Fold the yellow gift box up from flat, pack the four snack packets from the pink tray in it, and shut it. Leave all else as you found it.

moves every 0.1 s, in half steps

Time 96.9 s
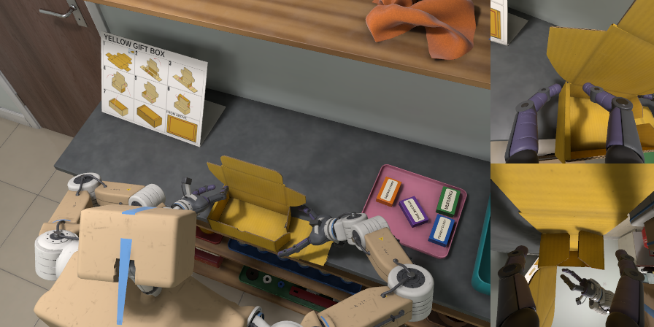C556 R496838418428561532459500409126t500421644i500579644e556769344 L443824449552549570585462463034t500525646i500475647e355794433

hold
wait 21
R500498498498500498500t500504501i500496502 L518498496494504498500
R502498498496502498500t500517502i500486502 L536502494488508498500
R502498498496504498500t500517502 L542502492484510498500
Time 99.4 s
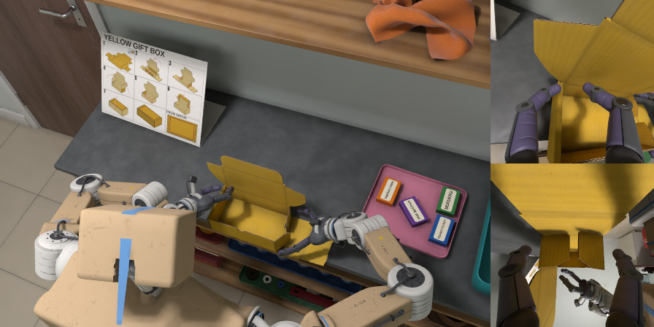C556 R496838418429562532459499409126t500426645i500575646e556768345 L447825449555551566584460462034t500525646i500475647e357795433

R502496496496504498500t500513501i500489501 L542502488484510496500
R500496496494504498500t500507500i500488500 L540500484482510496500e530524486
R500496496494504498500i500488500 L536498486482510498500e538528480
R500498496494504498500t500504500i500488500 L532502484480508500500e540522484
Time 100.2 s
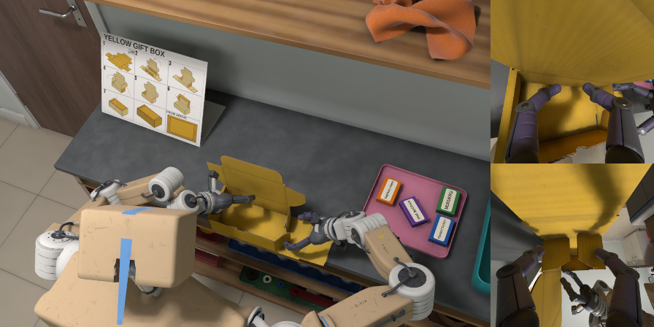C556 R497839417432566531453493412080t500447646i500544647e556767344 L462827442562566543579449465034t500525646i500475647e371800430

R500498496496502498500t500509500i500488500 L508552496496504516500
R500496498496504498500t500508500i500488500 L504560500500504518500
R502496496494504498500t500508500i500488500 L502556500500504516500
R502496496494504498500t500508500i500495500 L498538500
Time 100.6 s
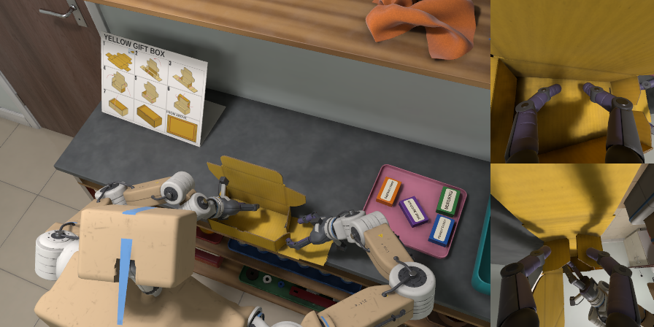C556 R498838417434568530451491413057t500457646i500531647e556766344 L464840442555573540583458463034t500525646i500475647e374801429

R500498496494504498500t500511500i500495500 L496524500
R500498498496504498500t500512500i500497500 L494518498502500500500
R500498498496504498500t500512500 L496516498
R502498498494504498500t500507499i500487497e496490510
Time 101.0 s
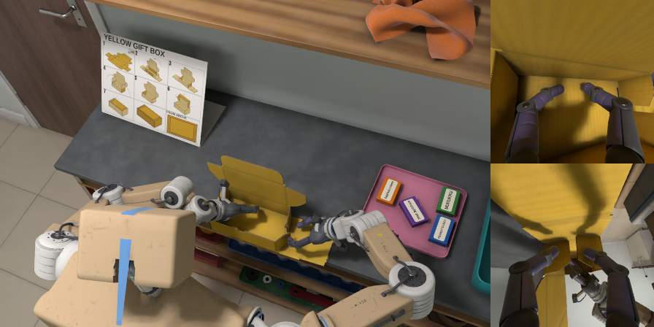C556 R499839417435570530448488415039t500471646i500526647e556766345 L464844442554573542584460463029t500525646i500480644e372801428

R502498496494502498500t500504500i500499500 Li500494502
R502498498496502498500 L500508496i500493503
R502498496494504498500 Li500491503
R502498498494504498500 Li500490504
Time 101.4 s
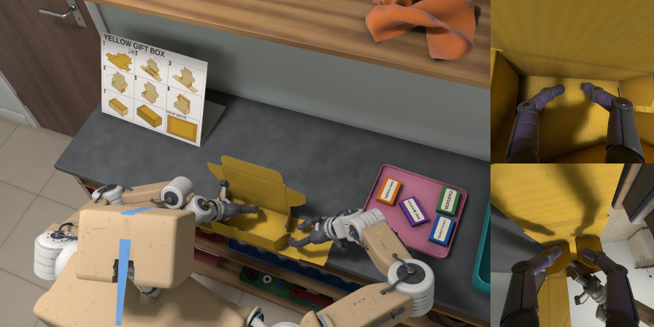C556 R499839416437572528446485417033t500474646i500524647e556764345 L463844442553574542584460463028t500525646i500481644e371801428

R500498498496504498500 Li500489504
R500498498496504498500 Li500488505
R498496498496504498500 Li500486505
R478496508496502498500 Li500485505
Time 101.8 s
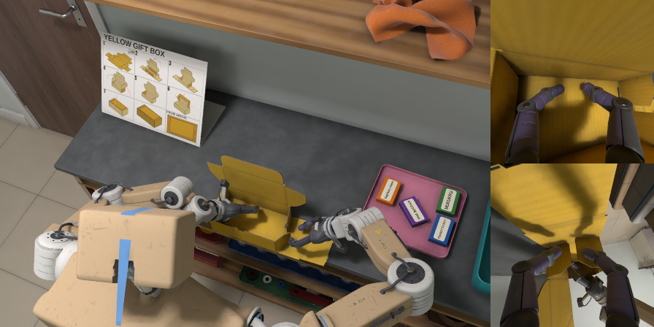C556 R499839416439574528443483419033t500475646i500524647e556764346 L464844442553574542584460463028t500525646i500480645e372801428

R454498518 Li500484505
R444498522 Li500484505
R446498522 Li500483505
R448496522 Li500482505
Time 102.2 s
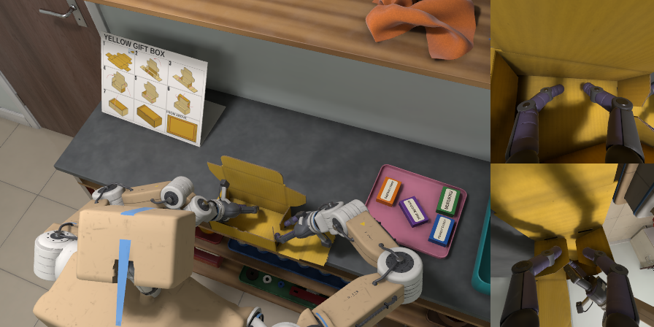C556 R489839421439575527443483420033t500475646i500524647e552765353 L464844442553574542584460463029t500525646i500479645e372801428

R452496520i500501500 Li500481505
R454496518 Li500480505
R466498512i500502500 Li500479505
R500498498 Li500478505
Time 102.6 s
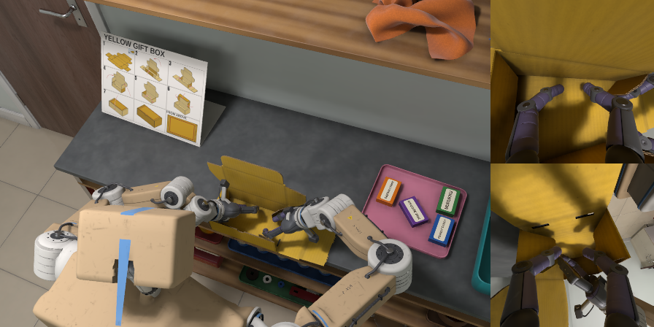C556 R481839424439574527443483419033t500475646i500524646e547766358 L464844442554573542584460463029t500525646i500479645e372801428

R536498482i500502500 Li500477505
R560498472 Li500476505
R568498468 Li500476505
R570498468e528486458 Li500475505
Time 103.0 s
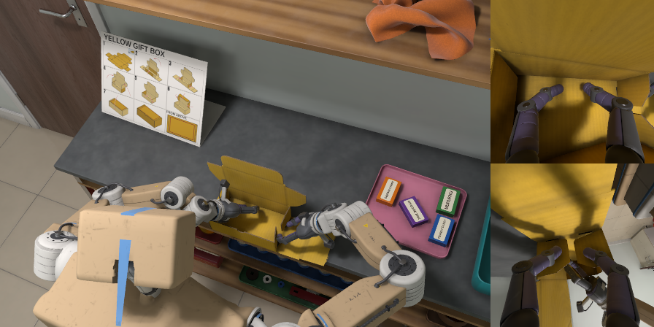C556 R493839418439574527443483420034t500475646i500526646e552765351 L464843442554573542584460462030t500525646i500478646e372801428

R568498470 L498512498i500474505
R542498480i500499500
Li500473505
Li500473504
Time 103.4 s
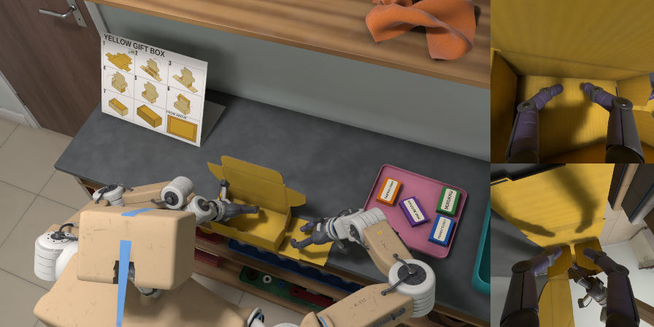C556 R501839415439574527443483420034t500475646i500525646e556763345 L464843442554573542584460463031t500525646i500478646e372801428

Li500472504
R498496500
Li500471504
R498500486510502512500
R496504462530506536500 Li500470504
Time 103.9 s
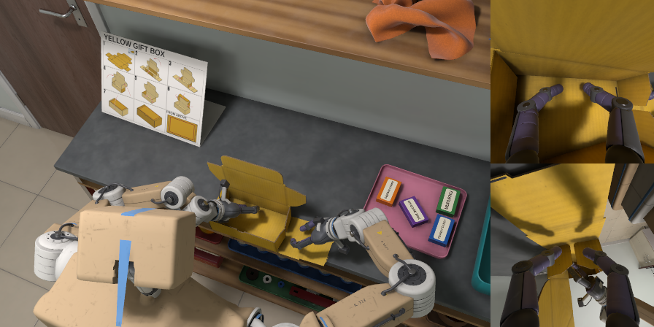C556 R501839414437572529443483419033t500475646i500525646e557764343 L464843442554573542584460462031t500525646i500478646e372801428

R496508436548512548500
R498506424556522546500 Li500469504
R498508416558532538500
R498512412558544528500 Li500469503
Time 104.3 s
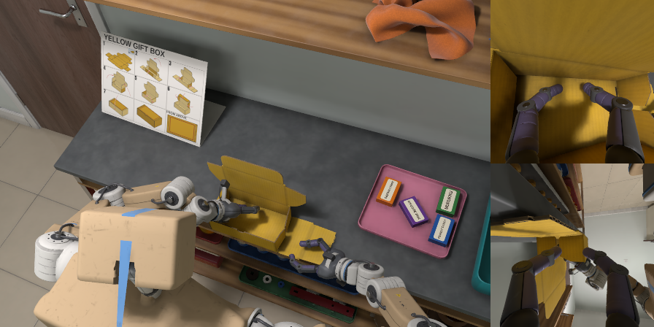C556 R500840401427534559436494423033t500475646i500525646e561778316 L464843442554573542584460462031t500525646i500477646e372801428

R500522414546556520500
R504536418528568516500 Li500468503
R504546448514558510500e458576468
R500556490506534506500 Li500468503
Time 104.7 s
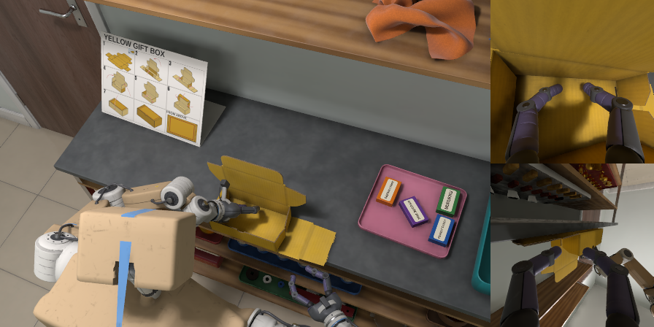C556 R501846386454512588411501454033t500475646i500525646e554791301 L464843442554573542584460462032t500525646i500477646e372801428

R496548516502514504500 Li500467502
R496524514
hold
hold
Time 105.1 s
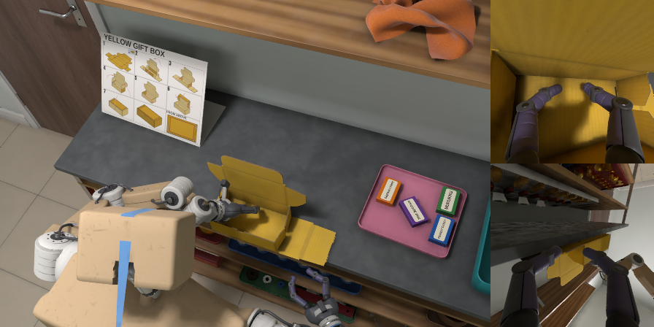C556 R501853389459510591409500459033t500475646i500525646e550799304 L464843442554573542583460462032t500525646i500476646e372801428

hold
Li500467502
R498498500
R498500500
Li500467503
hold
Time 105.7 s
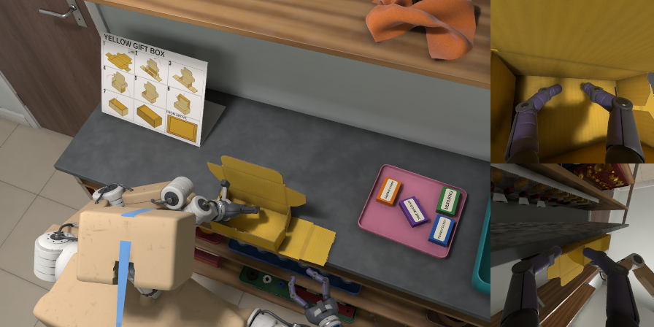C556 R501853389460511591409500459033t500475646i500525646e550799304 L464843442554573542583460462033t500525646i500476646e372801428

hold
R504496512
R508496524
R510496530
R510492530500500498500
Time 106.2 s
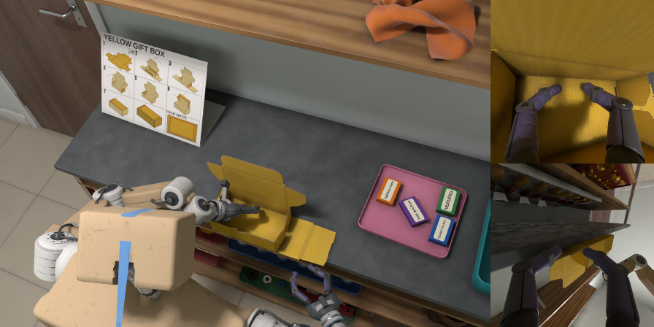C556 R503853393460510591409500459033t500475646i500525646e550799306 L464843442554573542583460462033t500525646i500476646e372801428

R508472520502500492500
R504450512506498482500
R502452514510496464500
R504470520514496450500
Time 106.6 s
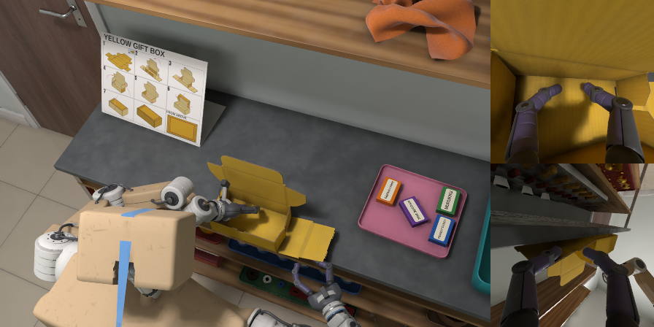C556 R504846397460512591410514458033t500475646i500525646e554793306 L464843442554573542583460462033t500525646i500476646e372801428

R506480524516496442500
R506482526518494440500
R506484526518494442500
R508484526518494440500t500499500e508486518
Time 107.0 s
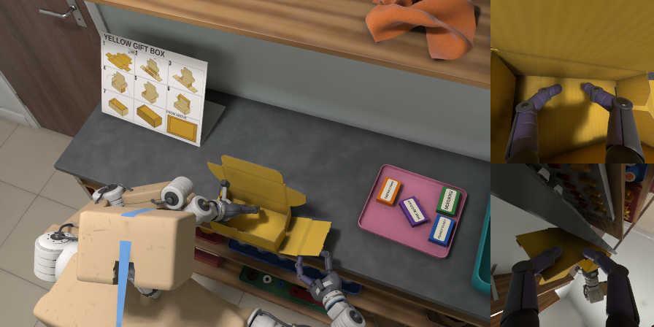C556 R506843402463518591426554460033t500475646i500525646e556790308 L464843442554573542583460462033t500525646i500476646e372801428

R508484526518496440500
R508484526516496442500
R506482528516494440500
R506480528518494440500
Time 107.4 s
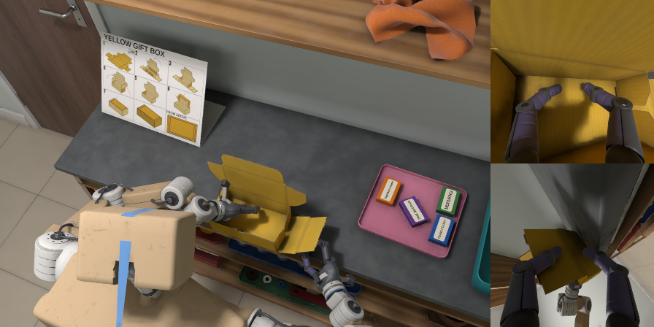C556 R508840407468521592453581465033t500475646i500525646e557788311 L464843442554573542583460462033t500525646i500476646e372801428

R506478530518496440500t500498501
R506478530518496440500
R504476532518494440500
R500474532516494442500
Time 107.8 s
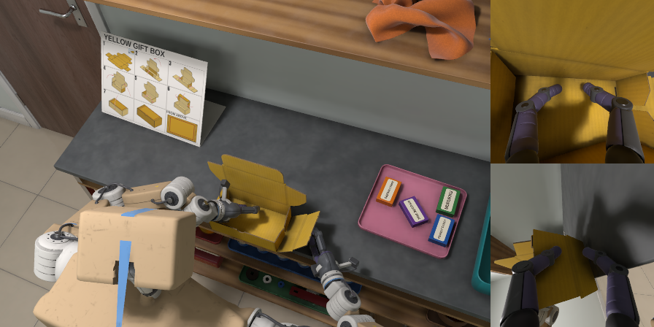C556 R510836413474522594494597476033t500474646i500525646e557788314 L464843442554573542583460462033t500525646i500476646e372801428

R486464538514496448500
R474458542512498460500
R460458542508498474500e494504546
R450464538504498484500
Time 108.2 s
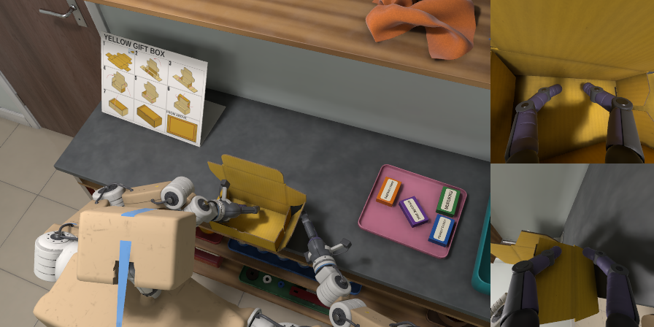C556 R506828422478521595529595486034t500474646i500525646e556788321 L464843442554573542583460462033t500525646i500476646e372801428

R448476530500500490500
R452486524496500488500
R458496518490500480500t500499500
R464504514486500468500
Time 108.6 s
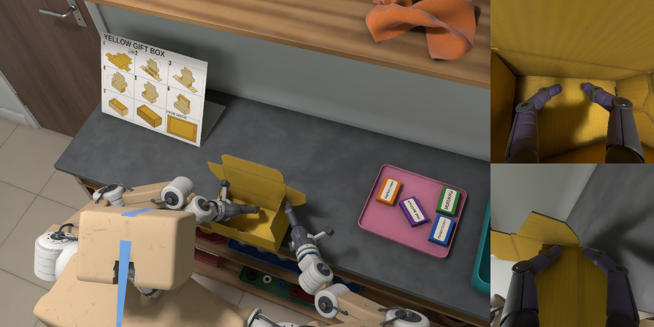C556 R497826428481526595539591483034t500474646i500525646e554790330 L464843442554573542583460462033t500525646i500476646e372801428

R470512510480500456500
R474516510476500448500
R480516506474500444500t500501499e480478570
R482518504474500442500
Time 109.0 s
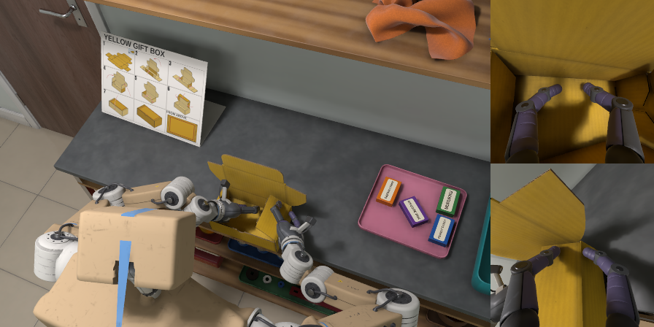C556 R492829430493545589567568471036t500472646i500525646e550789342 L464843442554573542583460462033t500525646i500476646e372801428

R484516504474500444500t500502499e464510554
R486514504476500448500t500501500i500499500e440572524
R492516502476500446500t500504499i500492498e410620504
R494524500476502446500t500508498i500484496e392618505
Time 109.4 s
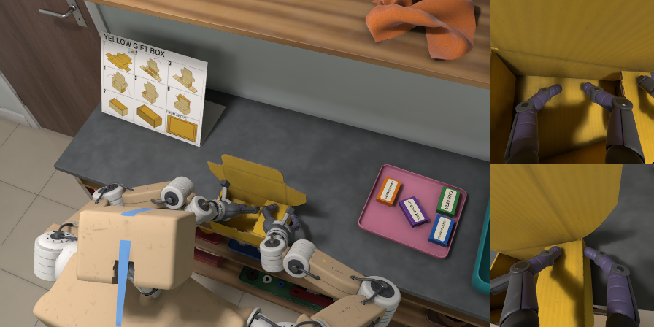C556 R490832431513557581587532463036t500474646i500526647e539799349 L464843442554573542583460462033t500525646i500476646e372801428

R494532500476502450500t500511497i500481494e404574518
R492538500478502458500t500509498i500485496
R492542500482500462500t500503499i500491497
R490544500484500466500t500497501i500495499 Li500468503
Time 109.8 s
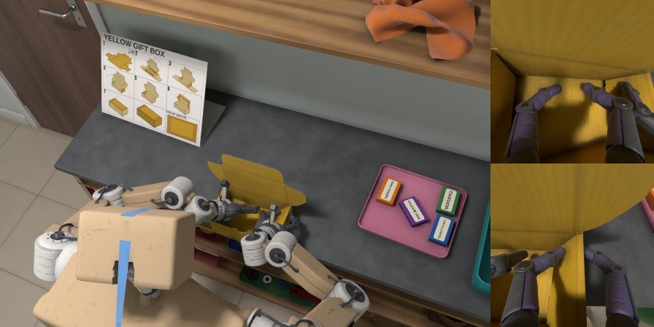C556 R490838431533561572592498460023t500482644i500521645e524808354 L464843442554573542583460462033t500525646i500476646e372801428

R492532502488500476500t500494502i500498500
R494516500i500498500
Rt500497501i500498500
Ri500498500
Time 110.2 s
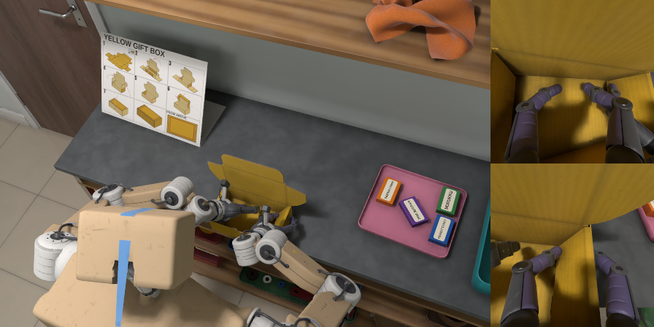C556 R490842431540561569591486460032t500476646i500524646e520808357 L464843442554573541583460462032t500525646i500476646e372801428

Rt500499500i500498500
Ri500497499
R504502502t500510497i500483495
R510502504t500522492i500467485
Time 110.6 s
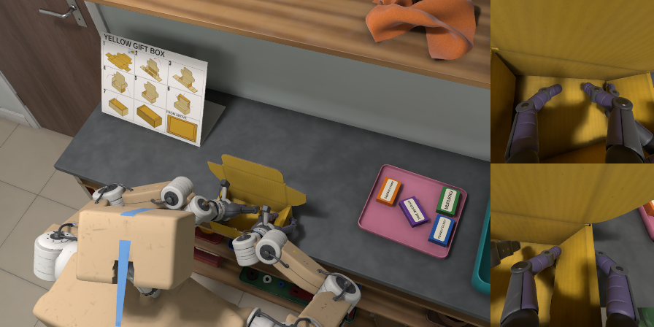C556 R490842431539561569591486460032t500475645i500524646e521808357 L464843442554573541583460462032t500525646i500476646e372801428

R512500504502500502500t500532485i500455474
R508498500502500506500t500525487
R506498500504500512500t500525487i500458475
R500496498508500520500t500520490i500462477
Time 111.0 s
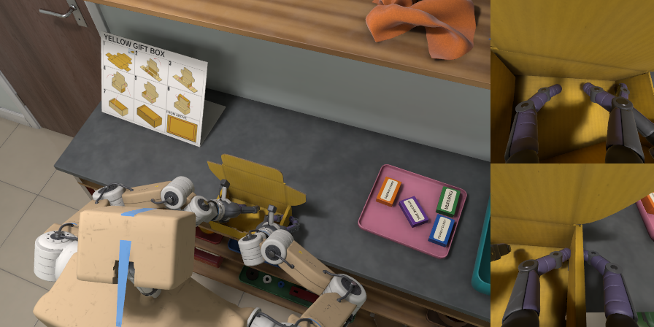C556 R493843431537561569591490460003t500491640i500511642e524807356 L464843442554573542584460462033t500525646i500475646e372801428

R500494498510500524500t500517492
R500494498512498526500i500465478
R500494500512498526500t500519490
R500494500510500524500
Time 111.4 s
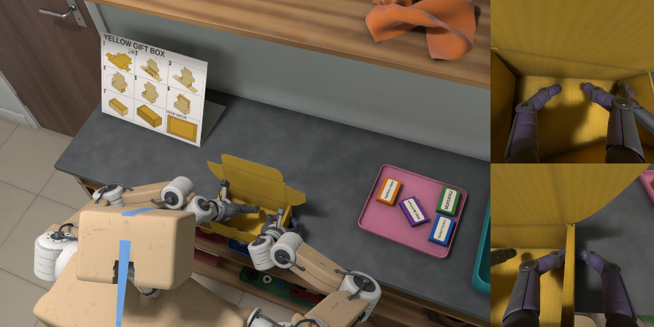C556 R493842431528561574591507460003t500490642i500509642e533800355 L464843442554573542584460462033t500525646i500475646e372801428

R500494500508500520500
R500494500506500514500
R498494500502500502500
R496494502496500490500t500521487i500467478
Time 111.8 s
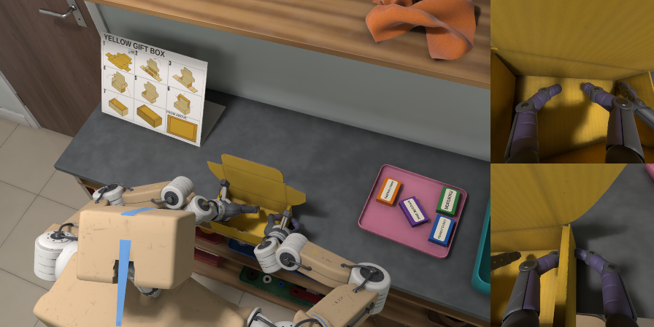C556 R493842431521560577590519461003t500489642i500509642e537793357 L464843442554573542584460462033t500525646i500476646e372801428

R496494500494500488500
hold
hold
R496492500500502486500
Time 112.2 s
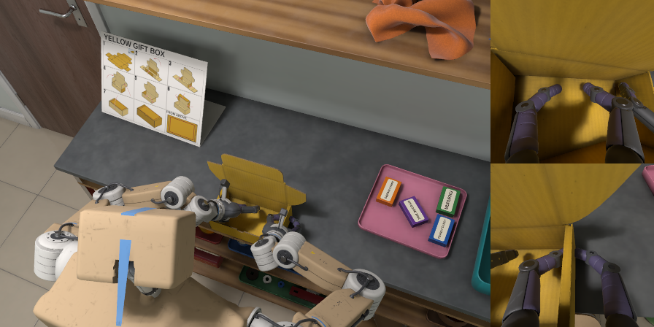C556 R493842431525561575591512460003t500489642i500509642e534799355 L464843442554573542583460462033t500525646i500476646e372801428

R494492500500502474500t500516492i500473484
R494492500502500478500t500511495i500480490
R496494500t500507497i500484492
R496496500504502496500t500505498i500487494
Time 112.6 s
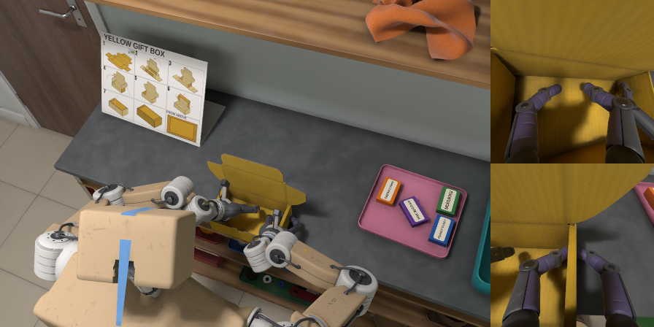C556 R493842431532558575592500460004t500489643i500509643e530800358 L464843442554573542584460462033t500525646i500475646e372801428

R496498498506502498500t500504499i500490496 Li500469503
R496500500t500503499i500492496
R498502500t500502499i500493497
Rt500505499i500490497
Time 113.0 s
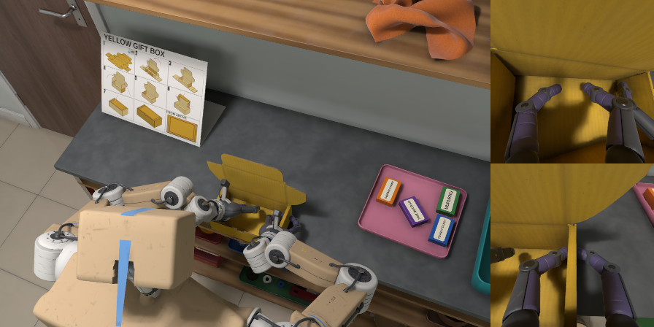C556 R493842431533557576592501460005t500488643i500510644e531798359 L464843442554573542583460462033t500525646i500475646e372801428

Rt500504499i500491497
R496502498
Rt500505499i500491497
R498502500t500506498i500489496 L496512498
R502498500t500509497i500485494 L500494500498498500500
